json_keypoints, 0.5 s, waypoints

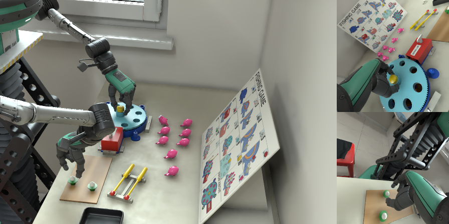R 253 -183 835, 1 1 -100, -89 46 0, 20, tips 15 22 125, 15 71 126, 6 44 74, -10 40 66, -21 39 60. L 304 161 832, 0 0 -100, -93 38 0, 13, tips 15 -27 124, 16 -66 125, 7 -45 63, -10 -43 56, -22 -42 51. Base. Camera 597 -1025 1549, -9 86 -51, 99 14 5
{"right": {"points": [252.2, -184.2, 954.5, 270.7, -192.5, 834.5, 235.1, -173.9, 834.5], "thumb": [15.1, 22.2, 124.7], "index": [15.3, 71.0, 125.5], "middle": [6.1, 43.9, 74.1], "ring": [-10.0, 40.1, 66.1], "little": [-21.5, 38.7, 59.9]}, "left": {"points": [304.7, 160.8, 952.3, 289.1, 167.7, 832.3, 319.7, 155.2, 832.2], "thumb": [15.0, -27.4, 124.3], "index": [16.0, -65.9, 125.2], "middle": [6.8, -45.1, 62.6], "ring": [-10.5, -42.8, 55.9], "little": [-22.1, -41.8, 50.6]}, "base": [0.0, 0.0, 0.000]}

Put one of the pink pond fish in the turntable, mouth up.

{"right": {"thumb": [15.1, 22.4, 124.7], "index": [15.0, 71.2, 125.5], "middle": [6.1, 43.9, 74.2], "ring": [-10.0, 40.2, 66.3], "little": [-21.2, 38.7, 60.0]}, "left": {"points": [304.7, 160.8, 952.5, 287.5, 168.3, 832.6, 321.3, 154.5, 832.4], "thumb": [14.6, -24.8, 124.5], "index": [15.6, -68.8, 125.5], "middle": [6.8, -45.2, 62.5], "ring": [-9.5, -42.9, 55.8], "little": [-22.2, -40.8, 50.6]}}
